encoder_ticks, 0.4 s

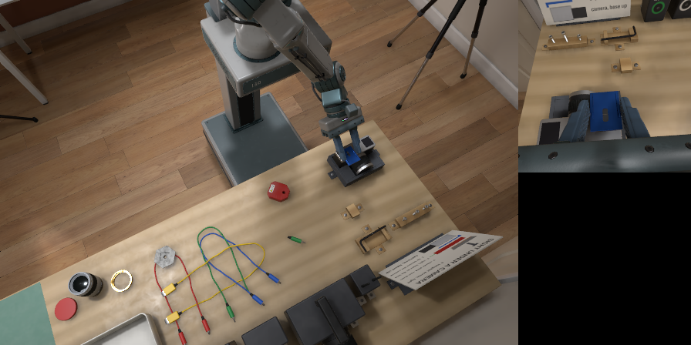R joints 37 43 52 141 35 -48 135, 530 50 961, 71 1 -70, 0 -100 -1, 39. Torso joints 592. Base. Camera 820 -374 1841, -37 17 -91, 46 89 -2
2471,2534,2638,3654,2446,1500,3583,39,592,0,0,2048

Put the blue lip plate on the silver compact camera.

2426,2546,2645,3670,2470,1452,3601,29,592,0,0,2048
